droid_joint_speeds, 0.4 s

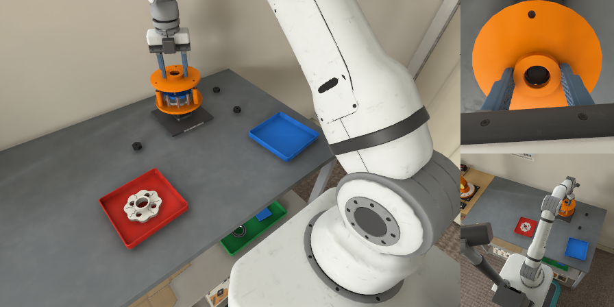R joints 1 44 75 0 61 29, 705 -14 165, 0 0 -100, -50 -87 0, 53. Torso joints 481. Base. Camera 44 282 541, 55 -43 -72, -61 -80 0

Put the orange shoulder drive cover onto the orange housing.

[0.00, 0.01, 0.02, 0.00, -0.03, 0.00, 0.61, 0.000, 0.000, 0.000, 0.000]
